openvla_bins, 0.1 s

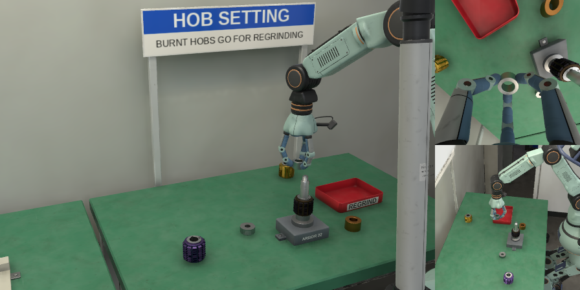R 235 49 1437, 0 94 34, -53 29 -80, 29, tips 0 -22 146, 21 12 146, -18 11 146. Camera 701, 0 -94 -35

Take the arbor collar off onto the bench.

128 146 135 128 132 129 25 128 128 128 128 128 128 128 128 128
